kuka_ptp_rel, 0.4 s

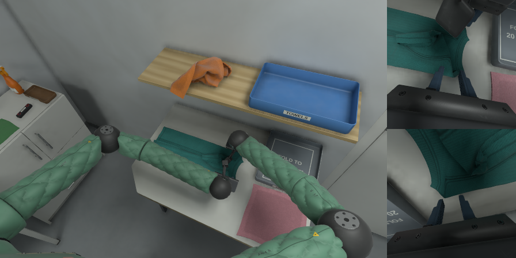R joints 91 58 -114 102 -113 54 62, 821 -399 47, 35 0 -94, 15 99 5, 36. L joints 75 -8 -102 90 36 -86 96, 663 -374 46, 61 -5 -79, -14 -99 -5, 35. Torso joints 683. Base. Camera 170 -420 1072, 57 22 -79, 27 -96 -7

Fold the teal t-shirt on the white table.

R: PTP_REL {A1 -2.20, A2 -0.72, A3 0.01, A4 -1.10, A5 -1.64, A6 -1.53, A7 0.86}
L: PTP_REL {A1 -1.70, A2 -0.25, A3 -0.27, A4 -2.87, A5 -0.06, A6 2.04, A7 -1.44}
